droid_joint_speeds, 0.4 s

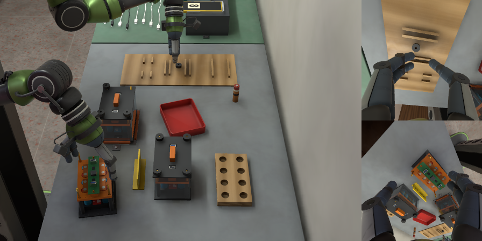R joints -7 -28 138 -18 -74 -153, 339 -220 173, 0 0 -100, -94 34 0, 106, tips 0 -62 145, 12 61 146, -12 61 147. L joints 36 2 95 39 -110 77, 416 388 72, -1 0 -100, 23 -97 0, 29, tips 0 23 145, 12 -23 146, -12 -23 146. Torso joints 783. Base. Camera 685 -898 1004, -14 71 -69, 98 19 0

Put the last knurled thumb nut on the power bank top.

[0.00, 0.00, 0.00, 0.00, 0.00, 0.00, 0.16, 0.000, 0.000, 0.000, 0.000, 0.000, 0.000, 0.000, 0.000, 0.000, 0.02, 0.06, -0.15, -0.01, 0.07, -0.04, 0.77, 0.000, 0.000, 0.000, 0.000, 0.000, 0.000, 0.000, 0.000, 0.000, 0.000, 0.000, 0.000, 0.000]
